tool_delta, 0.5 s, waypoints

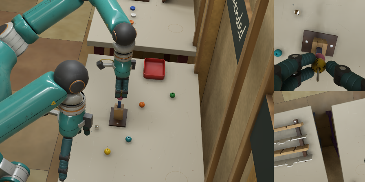R -87 843 714, 0 100 0, 22 0 98, 126, tips 0 -75 146, 12 74 147, -12 74 147. L 25 1023 1141, 1 100 0, -7 0 100, 14, tips 0 17 145, 12 -13 146, -12 -14 147. Base. Camera 1150, 5 66 75, 100 -8 0

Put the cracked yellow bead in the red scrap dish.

L500500457500500500486t500494498i500503499m500504499
